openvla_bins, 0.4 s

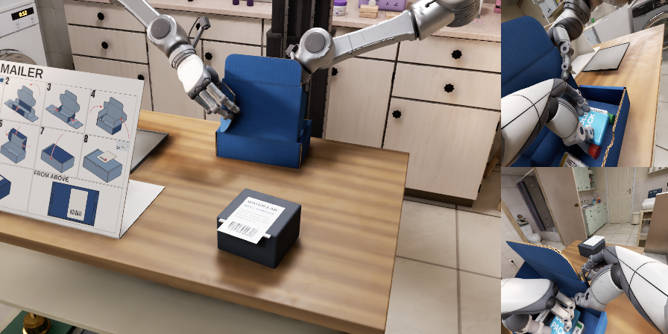R -43 -140 1155, 71 62 34, -3 50 -86, 35, tips 15 29 134, 27 80 136, 7 82 135, -11 43 72. L 23 -102 1244, -16 81 56, 85 -17 50, 29, tips 15 -28 134, 25 -73 135, 7 -73 135, -10 -43 71. Base. Camera 1410, 1 -86 -51

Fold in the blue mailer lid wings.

127 127 132 128 149 123 39 129 146 121 127 118 126 128 118 124 128 128 125 128 128 128 128 128 128 91 128 129 128 128 128 128 128 128 128 128 128 128 128 128 128
